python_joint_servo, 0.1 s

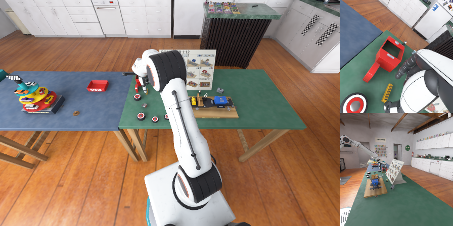R joints -2 39 85 -42 29 45, 807 -12 56, 0 1 -100, 92 -39 0, 45, tips 21 21 177, 22 112 178, 9 62 105, -14 57 94, -31 55 84. Torso joints 524. Base. Camera 12 127 733, 56 -24 -79, -39 -92 0
arm.servo_j([-0.029, 0.675, 1.492, -0.738, 0.509, 0.783])
arm.gripper.move(0.045)
arm.move_thumb(0.021, 0.021, 0.177)
arm.move_index(0.022, 0.112, 0.178)
arm.move_middle(0.009, 0.062, 0.105)
arm.move_ring(-0.014, 0.057, 0.094)
arm.move_little(-0.031, 0.055, 0.084)
torso.move(0.524)
base.move(0.000, 0.000, 0.000)

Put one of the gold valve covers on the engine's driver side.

arm.servo_j([-0.035, 0.683, 1.487, -0.766, 0.523, 0.809])
arm.move_thumb(0.021, 0.020, 0.177)
arm.move_little(-0.030, 0.055, 0.084)
